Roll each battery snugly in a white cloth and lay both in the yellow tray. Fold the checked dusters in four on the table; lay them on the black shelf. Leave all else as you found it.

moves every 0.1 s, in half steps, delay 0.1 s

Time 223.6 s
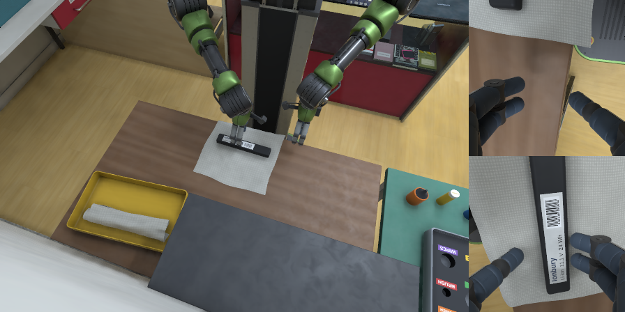C562 R502713390495599486465486407047t500468645i512531646m488531646e463626454 L554713387490595470532532589044t500531645i512470646m488470647e612614438

R471502559478498508500 L461510529488500506500
R473502556478498508500 L462510527486500504500
R475502554478500506500 L464512527486500504500
R479506552478500508500t500503500i500498500m500497500 L464512527486500506500
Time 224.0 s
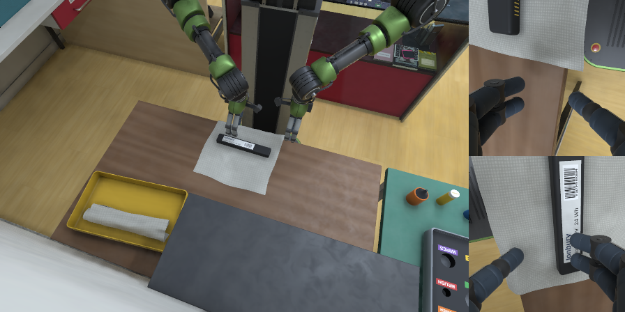C562 R497714399490596475467473410047t500468645i512531646m488531646e455622465 L548715391487592463531539587044t500531645i512470646m488470647e620615424

R481508552476500508500t500500501i500501500m500501500 L466514527488502506500
R483516554476500508500t500503500i500498500m500498500 L467514529488502506500
R483522554474500508500t500499500i500500501m500501500 L467516529486500506500
R485528550474498508500 L469520529486500506500
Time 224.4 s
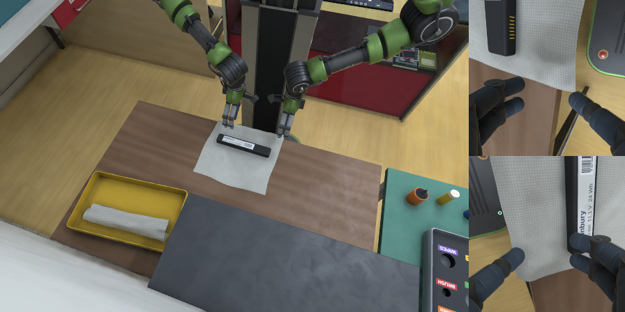C562 R494715407485591462469459414045t500469645i512531646m488531646e442618468 L542717395485588456530547583044t500531645i512470646m488470647e620616409

R489532544476498506500t500499500m500500501 L472522526486500506500
R493534532478498506500 L482526520486500506500
R496536522480500506500 L488530512486500506500
R500538512482500504500 L494534506488500504500
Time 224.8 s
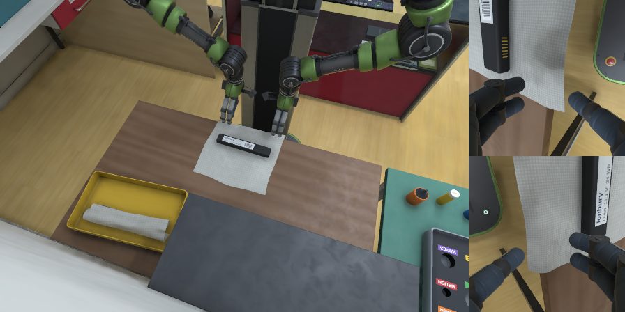C562 R492720415481584450471446421046t500468645i512531647m488531647e430617456 L537720399482584448528555579044t500531645i512470646m488470647e614619399

R500538506486500504500m500500499 L498536504488500504500
R500532502490500504500 L500532502490500504500
R500526500492500502500 L500526502
L500516500496500502500
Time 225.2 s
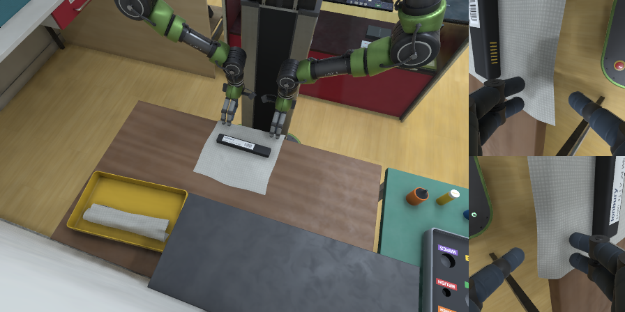C562 R492726416479579442473439426045t500468645i512531647m488530646e431618446 L537726400480579442526561575044t500531645i512470646m488470647e609620395

hold
L500502500
hold
hold
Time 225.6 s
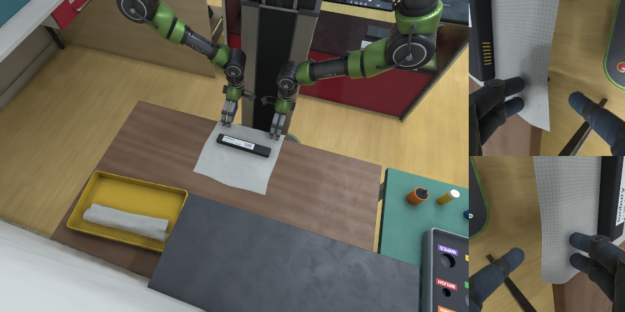C562 R492728415479578440473437427046t500468645i512531647m488531646e432619445 L536728400479578441526563574044t500531645i512470646m488470647e607621395

R500500498 L500498498
R498498496 L500498494498502500500
R498498490 L498498490
R496496486i500499499 L496496486t500499500m500501500
R494496482t500501500m500499500 L494496482t500500501
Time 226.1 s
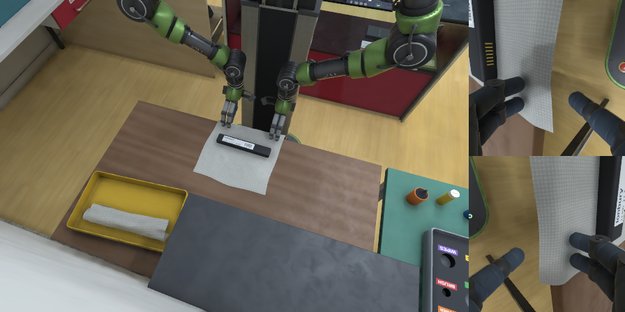C562 R491727414479578441473437427046t500468645i512531647m488531646e432619446 L536727398479578441526563573044t500531645i512470646m488470647e608621395

R492496480502500502500t500500501m500501500 L494494478t500500501m500501500
R494496480t500504500i500497500m500498500 L494494480t500496500i500503500m500503500
R494494482t500503500m500497500 L494494482t500497499m500503500
R498494488t500504499 L496494488t500495499
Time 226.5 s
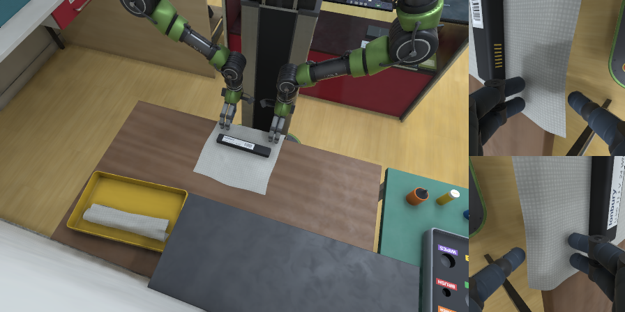C562 R490727411478578441474437427043t500470646i512529646m488530646e433619451 L535727395479578441527563573041t500529646i512471646m488471647e609621398

R498492492t500510498i500493499m500492499 L498492494t500490498i500507499m500507499
R500492496t500503500i500497500m500496500 L500492498t500499500i500501500m500501500
R500490498t500505499i500496499m500496499 L500490500t500494499i500505499m500506499
R500490502t500500501i500498501m500499501 L500490500
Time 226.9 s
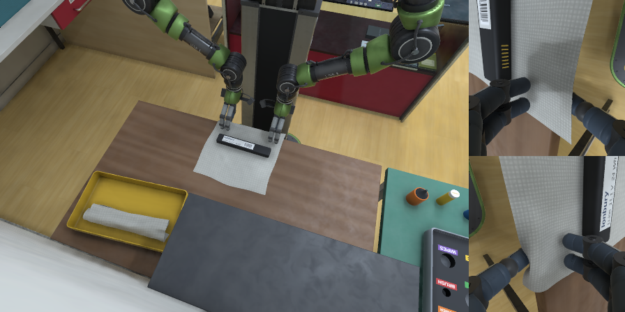C562 R490726410478578441474438426031t500476645i512524646m488524646e433619454 L535726394479578441527563573031t500524645i512475646m488476646e610621399

R500490504t500502500i500498500m500499500 L502490502
R502490504t500504499i500497500m500497500 L502490504i500503500m500503500
R502490504t500506499i500496499m500496499 L502490504t500497499
R502492506t500506499i500496499m500495499 L502492504t500497499i500502500m500502500
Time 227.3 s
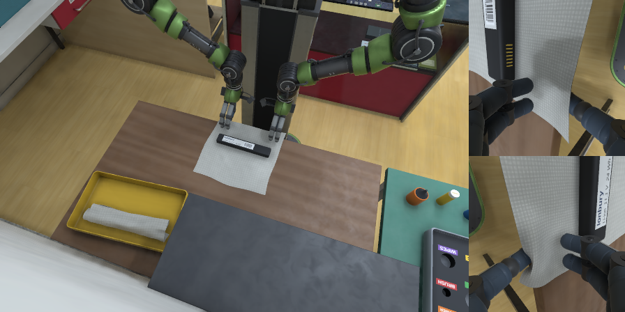C562 R490724410478578441474437427026t500479644i512522646m488522646e432618453 L535724394479578441527563573025t500521644i512478645m488480646e611620399

R502492506t500499502i500496501m500497501 L502492506t500497500i500502500m500502500
R502492506t500496501m500498501 L502492506i500502500
R502492504t500495501i500497501m500497501 L502492506t500497500i500502500m500502500
R502492504i500495500m500496500 L502492504t500496499i500503499m500503499
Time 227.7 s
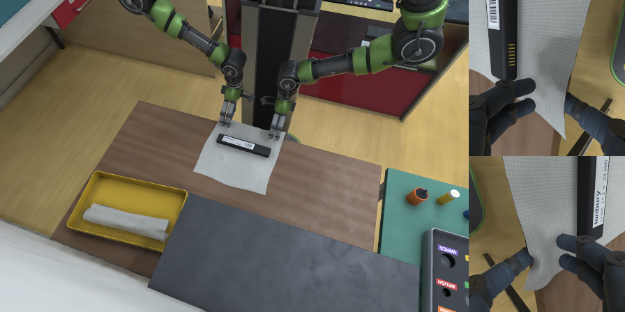C562 R490723411478578441474437427023t500479645i512518647m488519646e431618452 L535723395479577441527563573020t500518644i512481645m488482646e611620398

R502492504i500494500m500495500 L502492504t500500501i500501501m500501501
R502494506i500495500m500495500 L502494504t500499502i500508501m500503501
R502496506i500495500m500495500 L502496506t500499502i500502501
Ri500494500m500495500 Lt500497501i500504501m500504501
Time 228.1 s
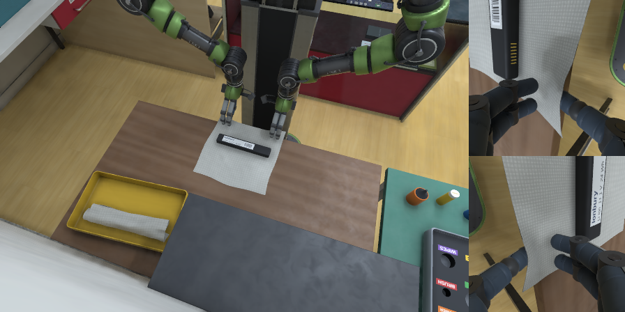C562 R490722412478578441474437427019t500477645i512512647m488514647e430618452 L536721396479578441527563573015t500516645i512484646m488484646e612619397

Rm500495500 L500498504t500495500i500505500m500505500
R502498502i500494500m500495500 Lt500495500m500505500
Ri500494500m500495500 Lt500495500i500506500m500506500
Ri500494500m500495500 Lt500495500i500505500m500505500
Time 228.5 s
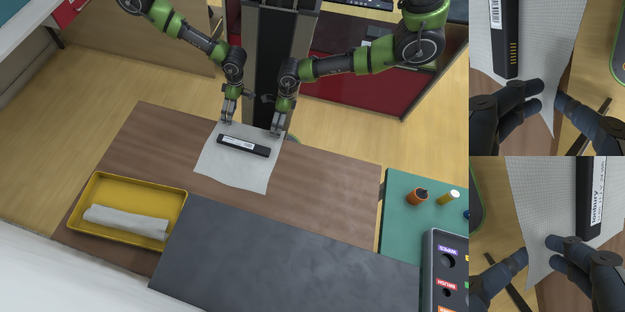C562 R491721412478578441474437427013t500477645i512506647m488508647e430618451 L536721396479577441527563573005t500511646i512489647m488489647e612619396

Ri500495500m500495500 Lt500495500i500505500m500506500
Rm500495500 Lt500495500i500506500m500506500
R500500502t500502499i500497498m500498499 L500500502t500495500i500505500m500506500
Rt500509497i500493496m500495497 Lt500494500i500506500m500506500
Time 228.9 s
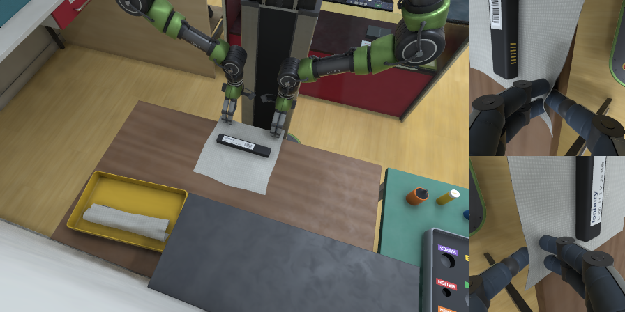C562 R491721412478578441474437427008t500477645i512501647m488503647e430618451 L536721396479578441527563573000t500507646i512494647m488494647e612619396

Rt500503500i500499500m500497500 Lt500492496i500506497m500506497
Rt500502501i500501501 Lt500483491i500513493m500514493
Rt500501502 Lt500476486i500520490m500520490
Rt500503501 Lt500475486i500520490m500520490
Rt500504500 Lt500476486
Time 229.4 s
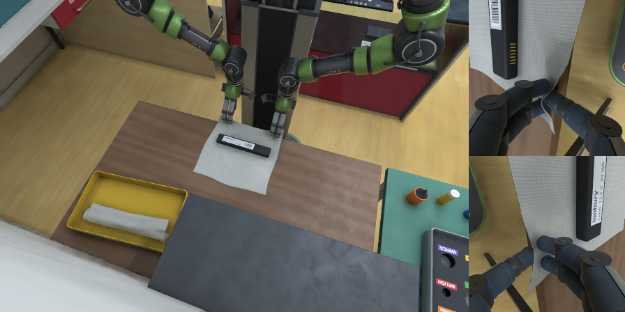C562 R491721412478578441474437427001t500481645i512499646m488500647e430618450 L536721396479578441527563573000t500505646i512495647m488496648e612619396

Rt500505500
Rt500505500
Rt500505500
Rt500505500
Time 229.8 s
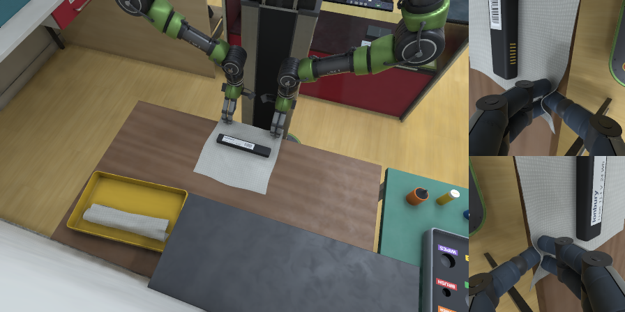C562 R491721412478578441474437427000t500486646i512500646m488500647e430618450 L536721396479578441527563573000t500505646i512496647m488496648e612619396

Rt500506500
Rt500507500
Rt500507499
Rt500508496i500494497m500494497
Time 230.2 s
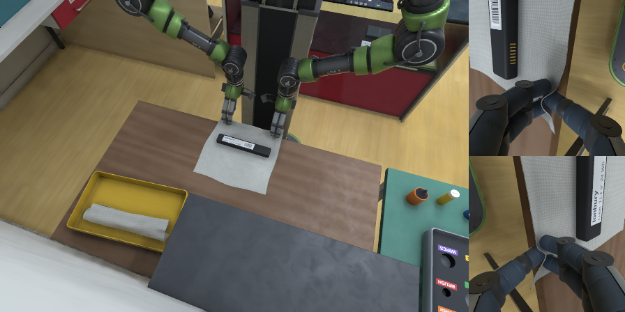C562 R491721412478578441474437427000t500490647i512502647m488502648e430618450 L536721396479578441527563573000t500505646i512496647m488496648e612619396

Rt500516492i500488494m500487494
Rt500523487i500482490m500482490
Rt500523487m500482490
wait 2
R500496498502500498500t500521488 L500496498502500500500
